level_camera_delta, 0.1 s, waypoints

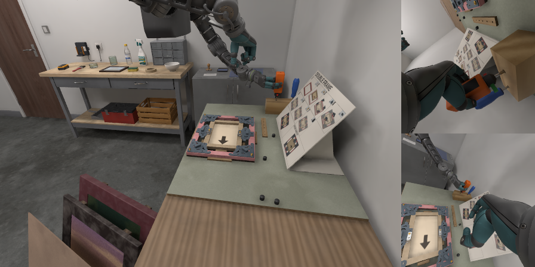R 137 196 775, 0 100 0, 73 0 68, 16, tips 17 25 107, 17 69 108, 7 43 74, -10 40 66. L 403 370 1099, 97 4 -23, 23 -2 97, 36, tips 15 -18 124, 23 -69 126, 7 -69 125, -10 -43 55. Base. Camera 1392, -2 52 86, 100 5 0

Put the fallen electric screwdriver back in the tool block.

R500501500500500500501t500500500i501500501m500500500r500500500 L501507500499500500486t501464489i498519494m499516494r500500500 B500500500
